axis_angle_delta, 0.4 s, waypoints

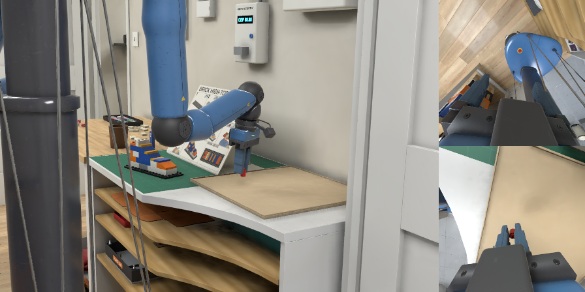R 395 -300 74, 3 12 -99, 98 -21 0, 15. L 134 225 100, -9 -1 -100, 0 -100 1, 94. Base. Camera -1097 -796 451, 92 35 -19, 36 -93 1

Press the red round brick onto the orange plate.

right position: 0.3 0.6 0.2; gripper: 0.5
left position: 0.0 0.0 0.0
base: 0.0 0.0 0.0
